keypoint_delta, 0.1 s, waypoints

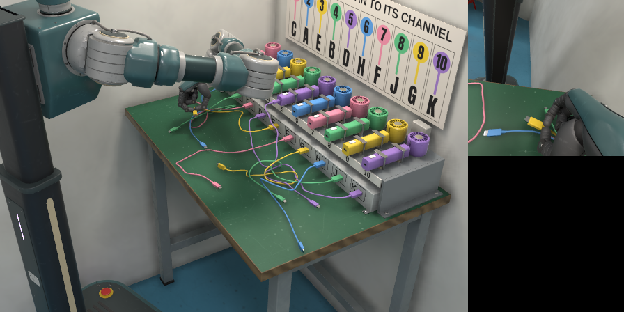R -117 821 1480, 5 98 -17, -100 5 -3, 0, tips 17 38 106, 20 52 108, 6 44 68, -10 41 61, -22 41 55. Base. Camera 892, 0 55 83, 100 0 0

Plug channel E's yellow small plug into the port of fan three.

R510490507515501523512501501t501505498i501495497m500500500l500500499 B500499500
